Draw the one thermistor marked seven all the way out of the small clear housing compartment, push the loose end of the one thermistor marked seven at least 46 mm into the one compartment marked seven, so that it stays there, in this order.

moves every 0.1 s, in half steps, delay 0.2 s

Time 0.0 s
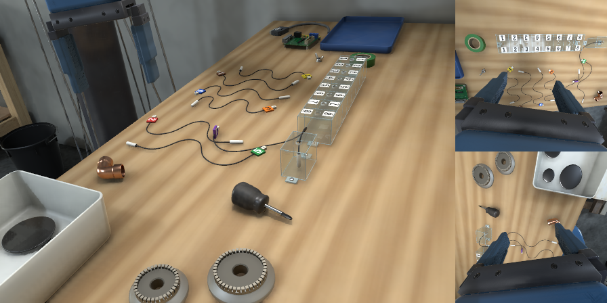C531 R458545377507599491401508510094e406504444 L537539461502599485438490422094e485508524

hold
B502501500
B507502500
B513504500
B518506500
B523508500
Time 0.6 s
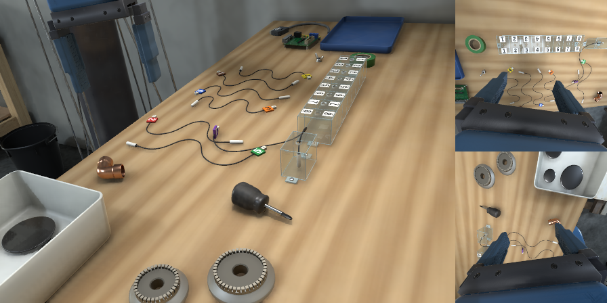C531 R460545376508599491401509510094e409504443 L539539460502599485438490422094e487508523

R504502498 B527509500
B530510500
B530510500
B529509500
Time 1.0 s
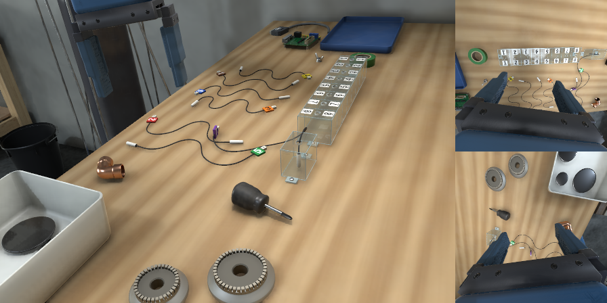C531 R470545370507599491401508510094e416504439 L549540454502599485438490422094e495508519

B527508500
B523508500
B519507500
B513504500
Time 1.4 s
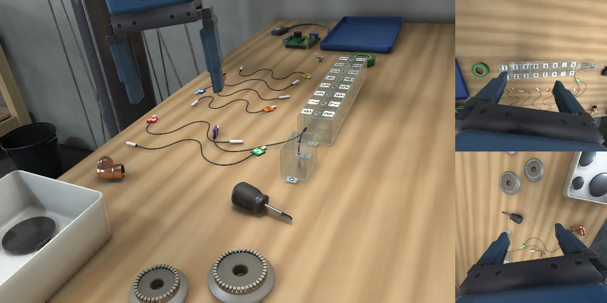C531 R482546363507599491401508510094e430504430 L562540447502599486438490422094e509508510

B507502500
hold
hold
hold
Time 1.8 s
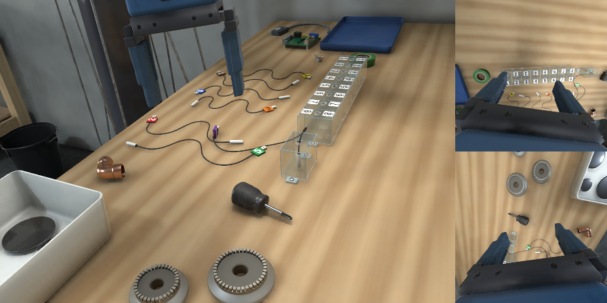C531 R486546361507599491401508510094e434504428 L566540445502599486438490422094e512508508

hold
hold
hold
R511500509500502502495
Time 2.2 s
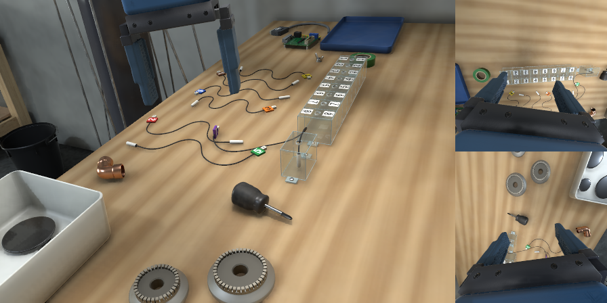C531 R485545361507599491401508510094e434504429 L565539445502599485438490422094e512508508

R523500522498506504480
R539502537497510508500
R557504548495512510462
R566508555493514512500
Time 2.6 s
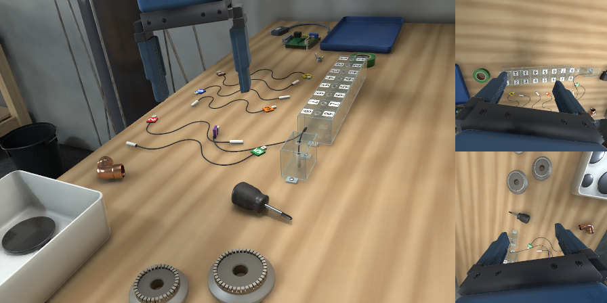C531 R491546366503599490401505514094e437504430 L565539445502599486438490422094e512508508

R570514559491514511460
R570520557487514511473
R568526555485514509479
R562534553483514507500
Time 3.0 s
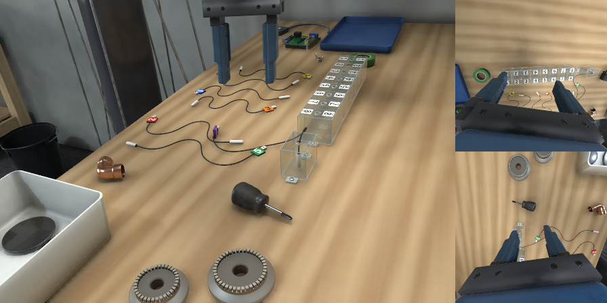C531 R504548377494599484403498523044e443503433 L565540445502599486438490422094e512508508

R561540550479512507500
R555548544478510504500
R550550536480508503500
R534540526484506501500
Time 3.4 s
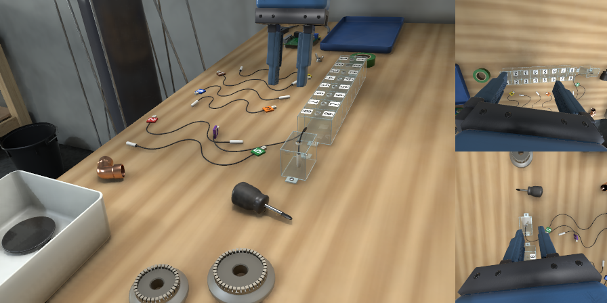C531 R518557388486595471406497533030e453500439 L565539445502599486438490422094e512508508

R521526516488502499500
R508514507
hold
hold
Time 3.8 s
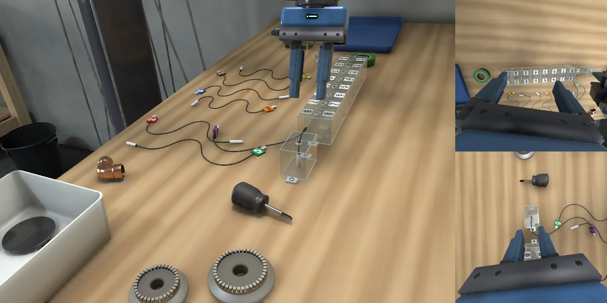C531 R525565393484590460407500537030e460496442 L565540445502599485438490422094e512508508

R500498500
R500500500500500500497
R500506498
R500514498500500500488
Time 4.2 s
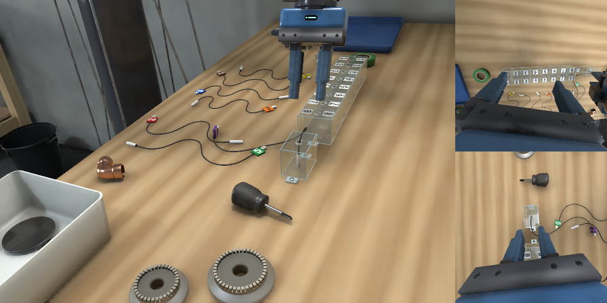C531 R525565393484591461407500537030e460496442 L565539445502599485438490422094e512508508

R498524496
R496532494500502500495
R496536494
R498534494
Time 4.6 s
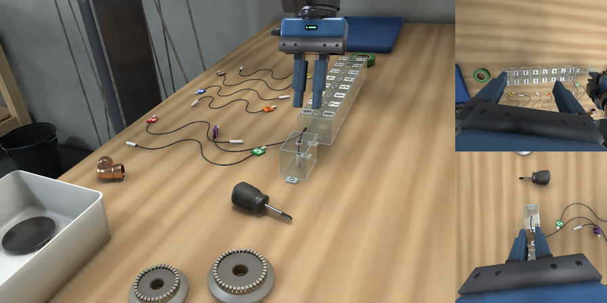C531 R525570392484591461407500538013e462495441 L565540445502599485438490422094e512508508

R498528496
R498518498
R498512500
R500506498
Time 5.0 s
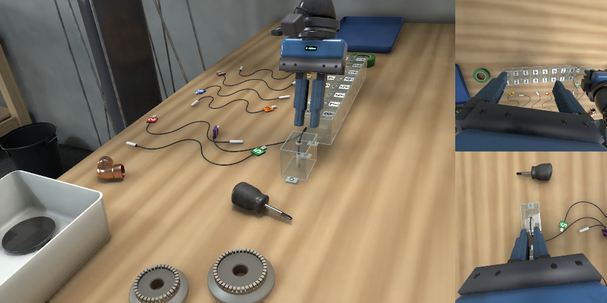C531 R524577391484591461407500538013e465492440 L565540445502599485438490422094e512508508

R500502498
hold
hold
R500500502500500500487
hold
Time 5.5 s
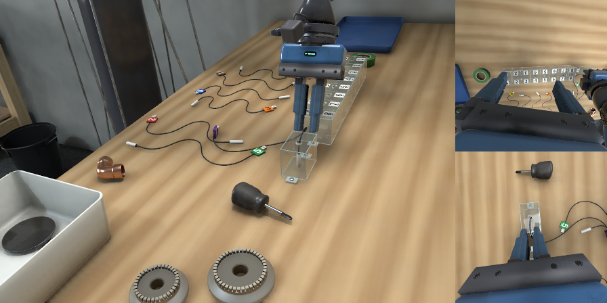C531 R524578391484591461407500538013e466491439 L565540445502599485438490422094e512508508

hold
hold
hold
hold
R500498500
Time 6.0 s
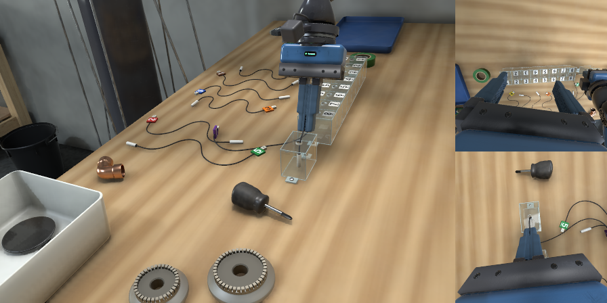C531 R524578391484591461407500538001e466491440 L565540445502599485438490422094e512508508

R498496500
R496492500498500502500
R494488502492500503500
R496486502490500503500
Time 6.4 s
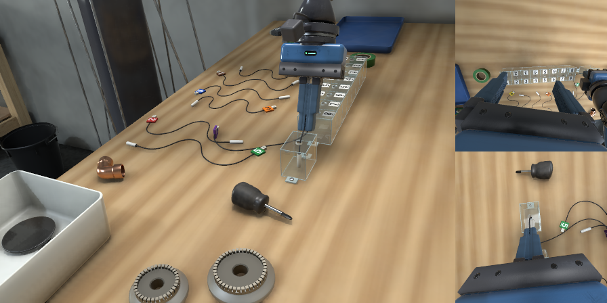C531 R524577391484591461407500538001e465492440 L565540445502599485438490422094e512508508

R496488504492500503500
R496492502494500504500
hold
R500498500
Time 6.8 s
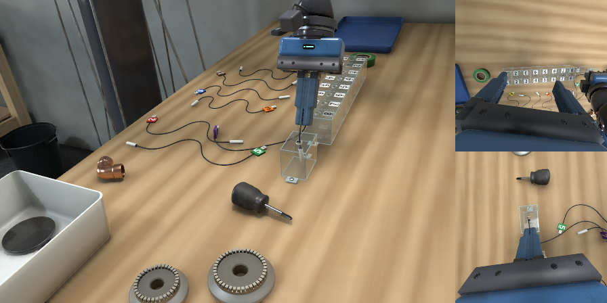C531 R523574391481587455407500538001e464493442 L565540445502599485438490422094e512508508

hold
hold
R498498500
hold
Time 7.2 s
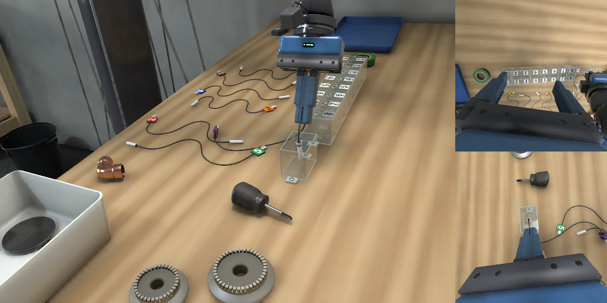C531 R523574391481587454407500538001e464493442 L565540445502599485438490422094e512508508

hold
hold
R500498502
hold
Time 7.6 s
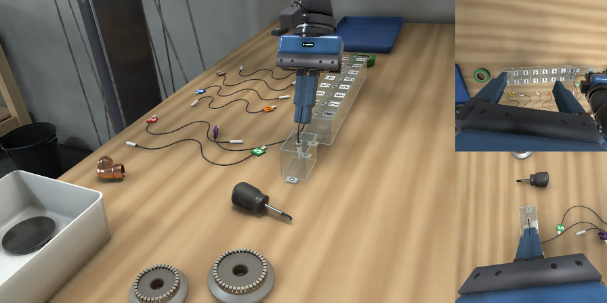C531 R523574391481587454407499538001e464493442 L565540445502599485438490422094e512508508

R500496500
R500492500
R498492502
R498492502
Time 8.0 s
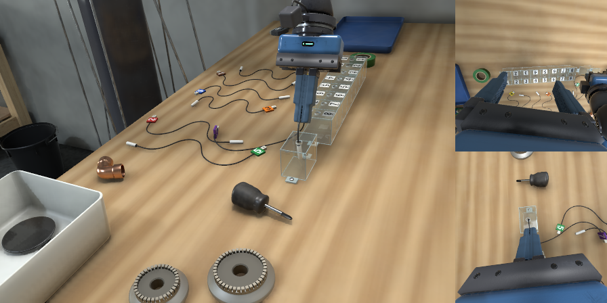C531 R523573391481587454407499538001e463494442 L565540445502599485438490422094e512508508

hold
R498496500
hold
hold
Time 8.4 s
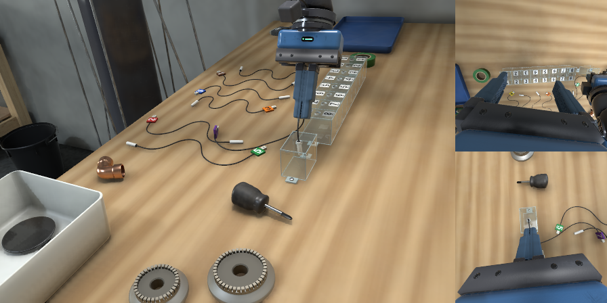C531 R523572392481587454407500538001e462495443 L565540445502599485438490422094e512508508

hold
hold
R500494500
R500486500
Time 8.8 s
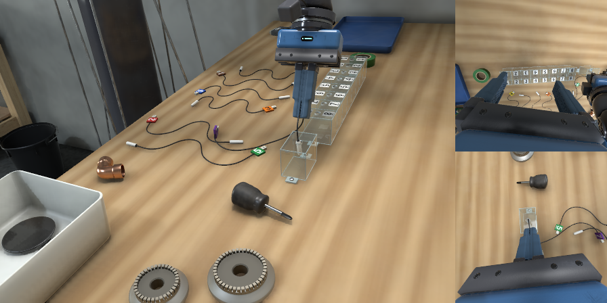C531 R522572392481587454407499538001e462495443 L565540445502599485438490422094e512508508

R498476502
R498468502500498500500
R500464506500492500500
R501466514498484500500
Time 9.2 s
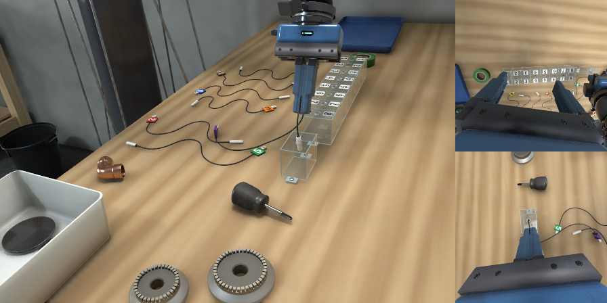C531 R522568392481587454407500538001e460497444 L565540445502599485438490422094e512508508

R506476526498468500500
R509486537500452500500
R511494545500442500500
R513498549500438500500
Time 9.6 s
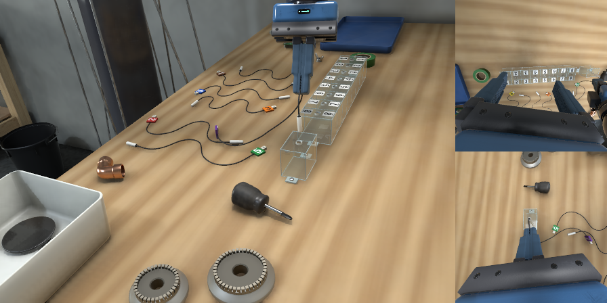C531 R523562396490587451402500519001e451503448 L565540445502599486438490422094e512508508

R513500549500436500500
R515498549500436500500
R515500549500436500500
R515500547500438500500
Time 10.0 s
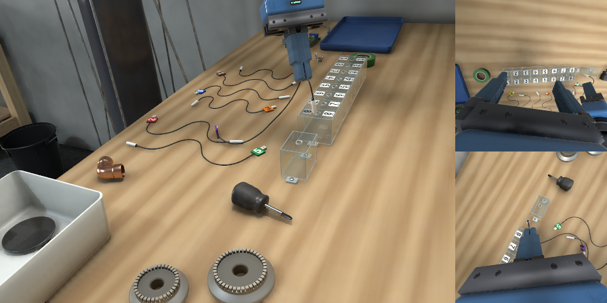C531 R526561405511587451403500477001e442508453 L565539445502599485438490422094e512508508

R511502545500444500500
R509504539500452500500
R506506525500466500500
R505508512500482500500
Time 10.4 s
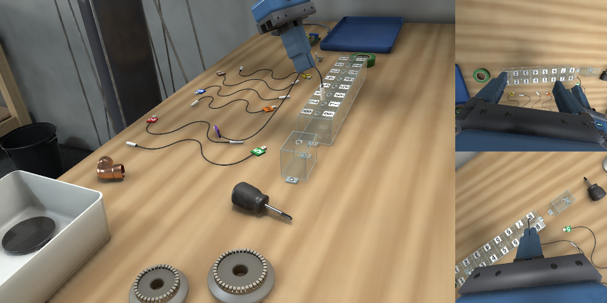C531 R529561417533587463426499432001e431511456 L565540445502599485438490422094e512508508

R502508504
R500506502500498500500
R500504500
R500504500
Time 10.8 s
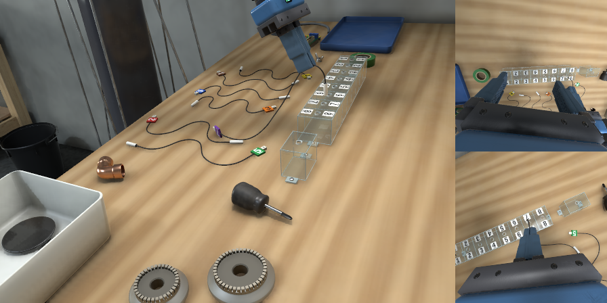C531 R530563420538587467435499424001e430511456 L565540445502599485438490422094e512508508

hold
hold
hold
hold
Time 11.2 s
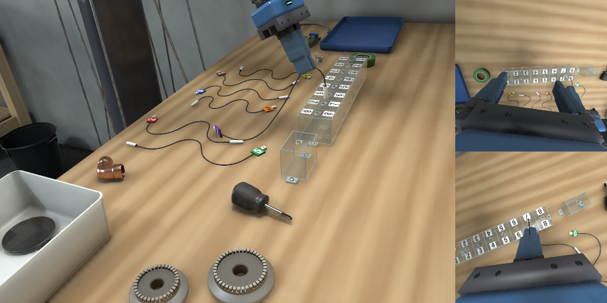C531 R530564420538587467436499423001e430511456 L565540445502599485438490422094e512508508

R498500502
R496502502
R496502502
R496504502
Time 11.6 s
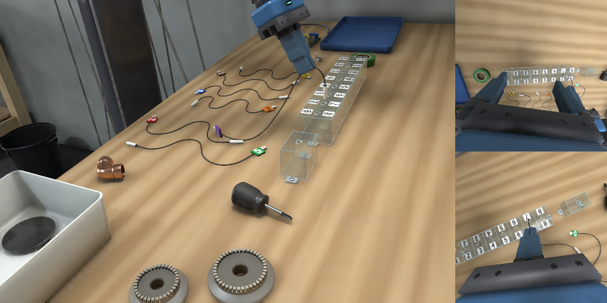C531 R530564420538587467436499423001e429512456 L565540445502599485438490422094e512508508

R498508502
R498510502
R500510500
R500510500
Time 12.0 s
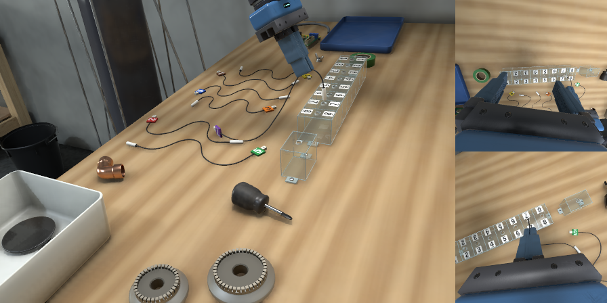C531 R529565420538587467436499423001e429512456 L565540445502599485438490422094e512508508

R500508500
R498506500
hold
R500500500
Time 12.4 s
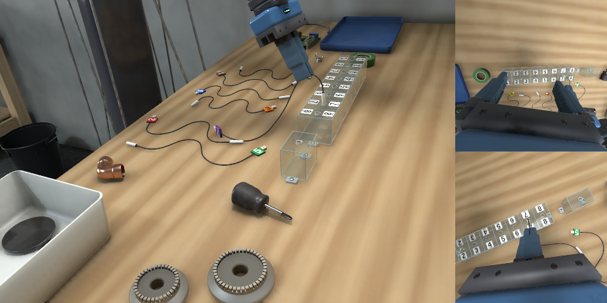C531 R529567420538587467436499423001e429512456 L565540445502599485438490422094e512508508

hold
hold
hold
R500504500502500500500
